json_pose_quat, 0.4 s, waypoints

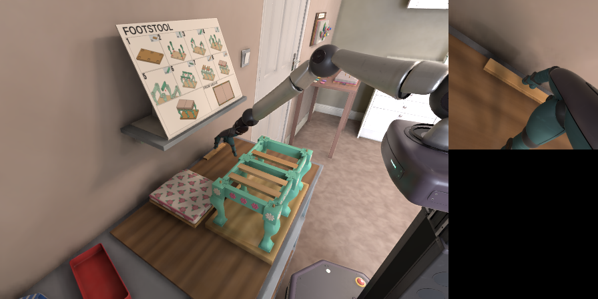R 699 -254 48, 2 1 -100, 97 -25 2, 96, tips 15 -12 123, 24 105 125, 6 107 125, -10 40 66, -22 39 59. Base. Camera 376 610 659, 30 -78 -55, -93 -36 1
{"arm": {"position": [0.699, -0.254, 0.048], "rotation": [0.001, 0.790, 0.613, 0.011], "gripper": 0.096, "thumb": [0.015, -0.012, 0.123], "index": [0.024, 0.105, 0.125], "middle": [0.006, 0.107, 0.125], "ring": [-0.010, 0.040, 0.066], "little": [-0.022, 0.039, 0.059]}, "base": [0.000, 0.000, 0.000]}

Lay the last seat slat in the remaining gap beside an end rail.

{"arm": {"position": [0.706, -0.261, 0.044], "rotation": [-0.004, 0.776, 0.631, -0.001], "thumb": [0.015, -0.013, 0.123], "index": [0.024, 0.106, 0.125], "little": [-0.021, 0.039, 0.059]}}
